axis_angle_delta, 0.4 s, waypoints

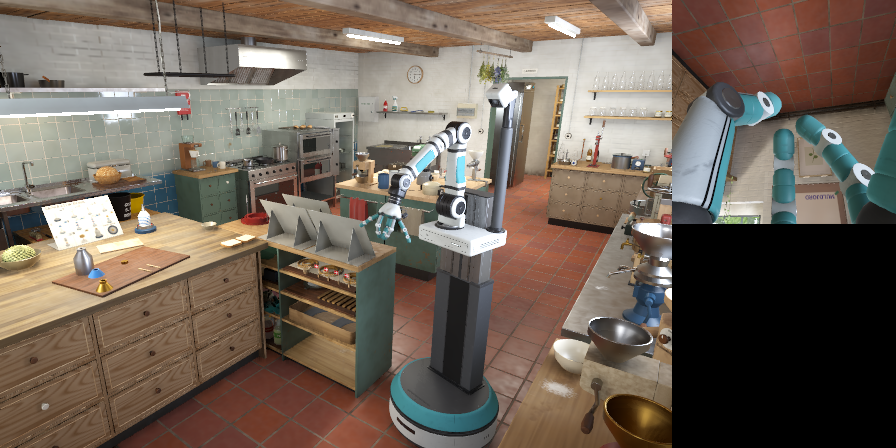R 506 0 359, 40 2 -92, 72 61 33, 20, tips 0 -18 146, 113 -36 129, 11 14 147, -11 14 146, -113 -37 129. Base. Camera 1735 1345 975, -56 -77 -30, -81 59 0

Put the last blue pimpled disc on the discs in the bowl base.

position: 0.0 0.0 0.0; rotation: -0.39 0.92 -0.08 0.1; gripper: 2.0; thumb: 0.0 -0.1 0.0; index: 0.0 0.0 0.1; middle: 0.0 0.0 0.0; ring: 0.0 0.0 0.0; little: 0.0 0.1 0.0
base: 4.7 -0.1 -1.9
